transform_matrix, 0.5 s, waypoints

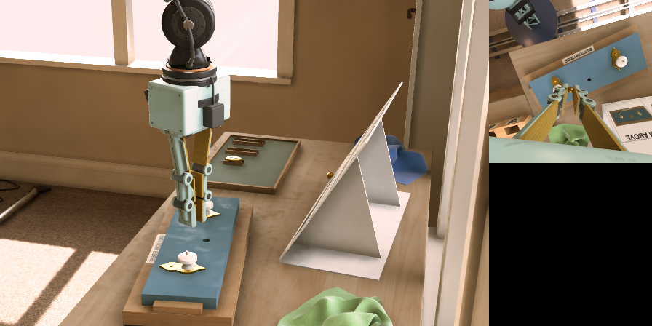R 595 17 143, 0 2 -100, 69 73 1, 13. Base. Camera 558 -1182 705, 10 92 -37, 99 -10 1
matrix: -0.728 0.685 0.002 0.595 0.685 0.728 0.018 0.017 0.010 0.015 -1.000 0.143; gripper: 0.013
base: 0.000 0.000 0.000

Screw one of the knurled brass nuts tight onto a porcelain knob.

matrix: -0.956 0.293 -0.004 0.584 0.293 0.956 0.000 -0.024 0.004 -0.002 -1.000 0.121; gripper: 0.000
